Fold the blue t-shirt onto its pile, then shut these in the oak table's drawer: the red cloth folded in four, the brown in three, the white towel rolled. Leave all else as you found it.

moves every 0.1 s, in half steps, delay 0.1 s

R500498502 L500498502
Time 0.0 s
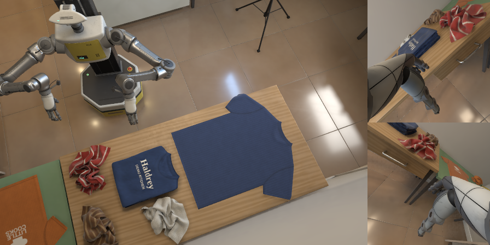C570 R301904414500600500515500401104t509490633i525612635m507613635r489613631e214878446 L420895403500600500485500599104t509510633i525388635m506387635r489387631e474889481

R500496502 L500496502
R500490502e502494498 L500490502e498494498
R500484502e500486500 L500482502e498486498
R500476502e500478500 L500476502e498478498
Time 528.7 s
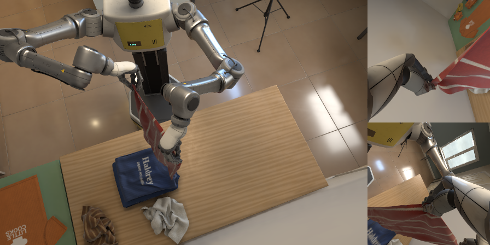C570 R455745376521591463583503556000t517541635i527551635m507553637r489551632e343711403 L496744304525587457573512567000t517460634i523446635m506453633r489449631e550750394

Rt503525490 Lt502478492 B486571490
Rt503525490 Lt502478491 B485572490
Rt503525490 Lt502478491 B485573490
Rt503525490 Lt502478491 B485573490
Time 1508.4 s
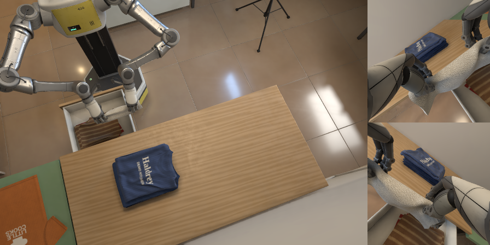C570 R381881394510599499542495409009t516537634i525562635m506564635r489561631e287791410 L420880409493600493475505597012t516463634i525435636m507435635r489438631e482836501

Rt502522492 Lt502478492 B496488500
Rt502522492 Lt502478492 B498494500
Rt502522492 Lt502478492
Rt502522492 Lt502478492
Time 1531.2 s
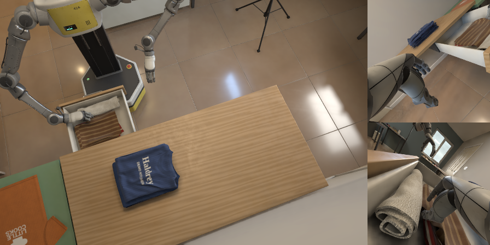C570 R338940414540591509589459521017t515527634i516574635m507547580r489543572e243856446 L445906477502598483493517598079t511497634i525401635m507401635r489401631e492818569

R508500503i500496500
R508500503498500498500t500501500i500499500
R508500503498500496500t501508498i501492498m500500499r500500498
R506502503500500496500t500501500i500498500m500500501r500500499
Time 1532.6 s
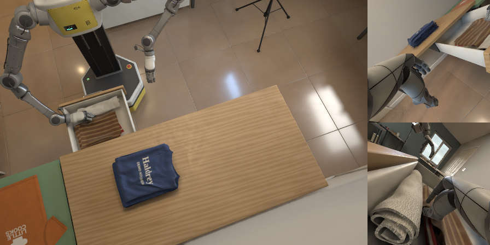C570 R341941415543590510587456521003t516536634i517565636m507547580r489544571e245859446 L445906477502598483493517598079t511497634i525401635m507401635r489401631e492818569

R500500502500500502500t501504500i501494500
R500500500498500502500i501493499
Rt501504500i501493499
Rt501504500i501494499
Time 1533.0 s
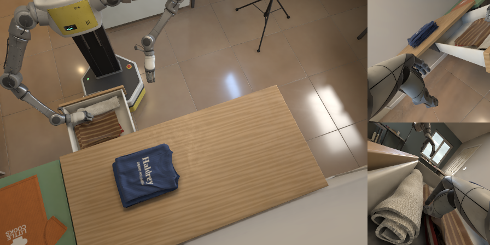C570 R341942415542590510588457521000t517540634i518559636m507547580r489544571e245859446 L445906477502598483493517598079t511497634i525401635m507401635r489401631e492818569

Rt501505500i501494499
R498498502500500502500t501507499i501494498
Rt501504499i500497499
Rt501512497i501490497m500500499r500500499
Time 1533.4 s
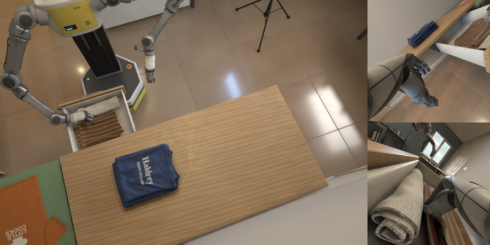C570 R341942415541591510588458521000t517540636i518556636m507547580r489544571e245858446 L445906477502598483493517598079t511497634i525401635m507401635r489401631e492818569

R500500502t503519494i503483494m500500496r500500497
Rt503524492i504479492
Rt503523492m500500496r500500497
Rt503524491i500481491m500500497r500500497
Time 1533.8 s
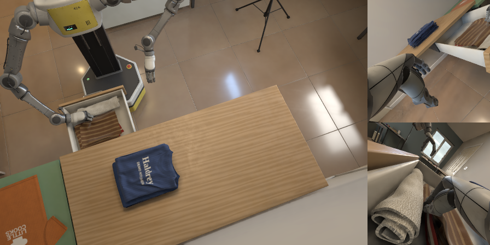C570 R341942415541591510588458521000t517540636i522554635m507547577r489544569e245858446 L445906477502598483493517598079t511497634i525401635m507401635r489401631e492818569

Rt503525491i503482492m500500497r500500497
Rt503526491m500500497r500500497
R500492500t503525491m500500497r500501497
R500486500500500502500t503525491m500500497r500501497
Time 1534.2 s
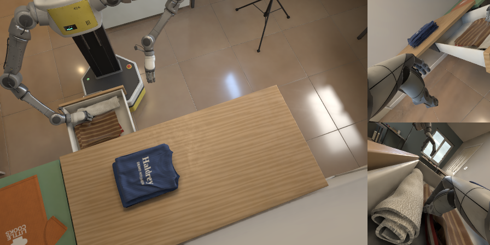C570 R341942415541591510588458521000t516539636i518553635m507547573r489544565e245858446 L445906477502598483493517598079t511497634i525401635m507401635r489401631e492818569

R500484500500500504500t503525491m500500497r500501497
R500484498500500504500t503525491m500500497
R500484498500500504500t503525491m500501498r500501498
R502484498498500504500t503525491m500501498
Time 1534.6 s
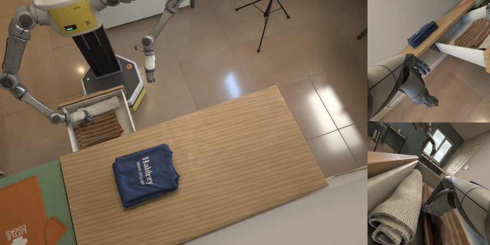C570 R341939414538592509589460521000t516539636i518553635m507547570r489545562e244856444 L445906477502598483493517598079t511497634i525401635m507401635r489401631e492818569

R502484498497502506500t503525491m500502499r500502499
R500484498499502506500t503525491m500501499
R500482498499502506500t503525491
R502482498500502504500t503525491
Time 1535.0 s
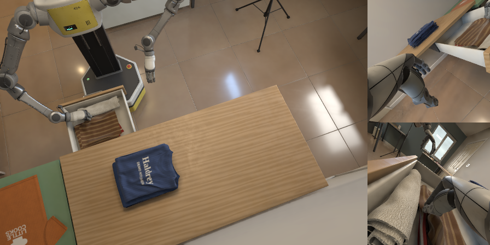C570 R341936413535593508591464520000t516539636i518553635m507549568r489547560e243852442 L445906477502598483493517598079t511497634i525401635m507401635r489401631e492818569

R500484498499502506500t503525491
R498484498497504506500t503525491
R498488498t503525491
R500494502500500500500t503525491
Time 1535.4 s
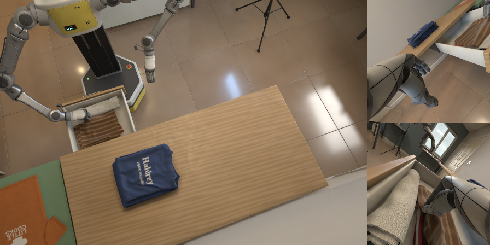C570 R341932413531595506593469518000t516539636i518553635m507549568r489547560e241847439 L445906477502598483493517598079t511497634i525401635m507401635r489401631e492818569

Rt503525491
Rt503525491
Rt503525491
Rt503525491
R498492498500502502500t503525491
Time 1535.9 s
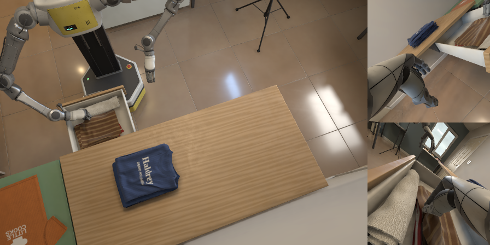C570 R342932413531595506593469519000t516539636i518553635m507549568r489547560e241847439 L445906477502598483493517598079t511497634i525401635m507401635r489401631e492818569

R498486496499502506500t503525491
R498482496499502506500t503525491
R500480498499504506500t503525491
R500482498497504506500t503525491
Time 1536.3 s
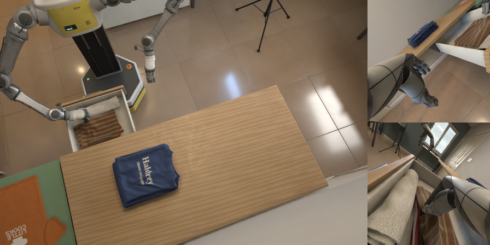C570 R341929412527596505595473516000t516539636i518553635m507549568r489547560e241843436 L445906477502598483493517598079t511497634i525401635m507401635r489401631e492818569

R498482496497502506500t503525491
R498482496499502506500t503525491
R500482498499502506500t503525491
R500482498499502506500t503525491
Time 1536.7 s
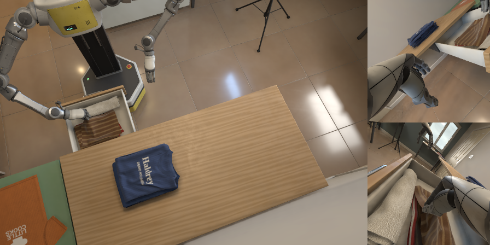C570 R341926411523597504596477515000t516539636i518553635m507549568r489547560e241839434 L445906477502598483493517598079t511497634i525401635m507401635r489401631e492818569

R500482498499504506500t503525491
R500482498499504506500t503525491
R498484496499502506500t503525492
R498490500t503525492
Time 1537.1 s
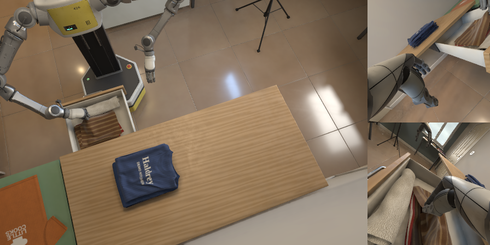C570 R341922410518598502597482513000t516539636i518553635m507549568r489547560e241833431 L445906477502598483493517598079t511497634i525401635m507401635r489401631e492818569

R500494500t503525491
Rt503525491
Rt503525491
Rt503525491
Rt503525491
Rt503525491
R502494504499500506500t503525491
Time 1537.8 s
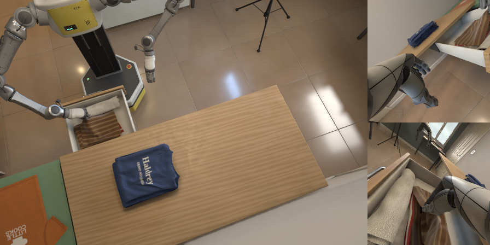C570 R341922409517598503598482513000t517539636i518553635m507549568r489547560e242831429 L445906477502598483493517598079t511497634i525401635m507401635r489401631e492818569

R503488506498500514500t503525491
R503484504498500516500t503525491
R503484506498500516500t503525491
R503486506498500516500t503525491
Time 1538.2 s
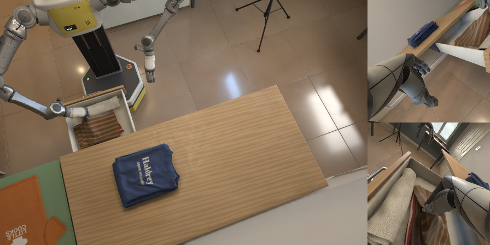C570 R342920410510600502599490513000t517539636i518553635m507549568r489547560e246823424 L445906477502598483493517598079t511497634i525401635m507401635r489401631e492818569

R501486506498500514500t503525491
R501492508498500514500t503525491
R499496510498500516500t503525491
R499498512498500516500t503525491
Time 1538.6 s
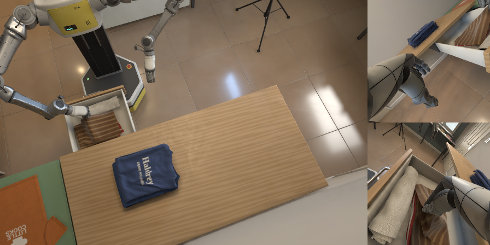C570 R342918411499600500599501513000t517539636i518553635m507549568r489547560e253812418 L445906477502598483493517598079t511497634i525401635m507401635r489401631e492818569

R499500510498500516500t503525491
R501500510498500516500t503525491
R499498510498500516500t503525491
Rt503525491
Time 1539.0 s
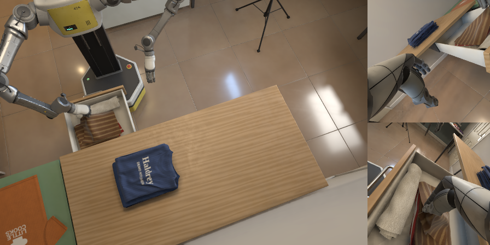C570 R341918413487599499598513512000t517539636i518553635m507549568r489547560e265802413 L445906477502598483493517598079t511497634i525401635m507401635r489401631e492818569

Rt503525491
Rt503525491
Rt503525491
Rt503525491
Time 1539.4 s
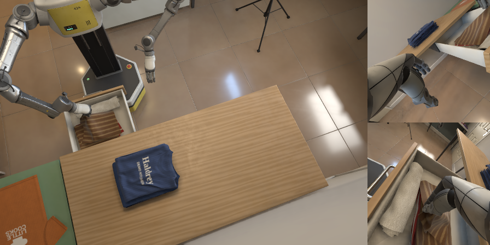C570 R341918414483599498598517512000t517539636i518553635m507549568r489547560e270798411 L445906477502598483493517598079t511497634i525401635m507401635r489401631e492818569

Rt503525491
Rt503525491
Rt503525491
R498500502t503525491
R496504503t503525491
R493510505498500498500t503525491
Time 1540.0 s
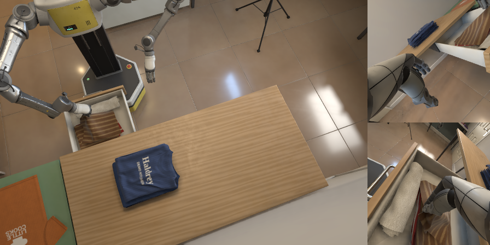C570 R341918414483599498598517512000t517539636i518553635m507549568r489547560e270799411 L445906477502598483493517598079t511497634i525401635m507401635r489401631e492818569

R491512507t503525491
R491512507500500496500t503525491
R493512507t503525491
R491512507500500496500t503525491
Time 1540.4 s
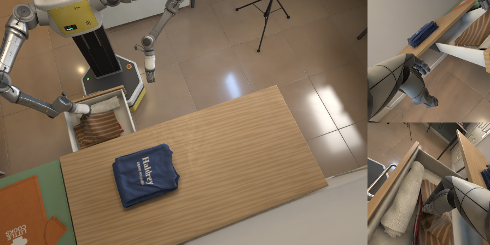C570 R340921415485599498598515512000t517539636i518553635m507549568r489547560e268802412 L445906477502598483493517598079t511497634i525401635m507401635r489401631e492818569

R495512505t503525491
R498510502500502500500t503525491
R500510500500504500500t503525491
R500510500t503525491
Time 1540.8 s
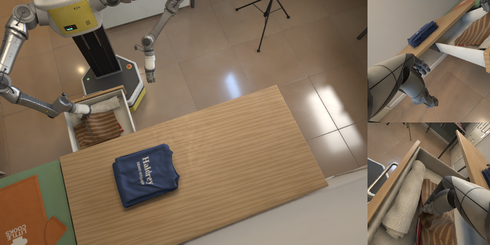C570 R339924416486599499598514511000t517539636i518553635m507549568r489547560e266805413 L445906478502598483493517598079t511497634i525401635m507401635r489401631e492818569

R498510500500502500500t503525491
R500510500498504500500t503525491
R506512497498506500500t503525491
R513512491500508500500t503525491
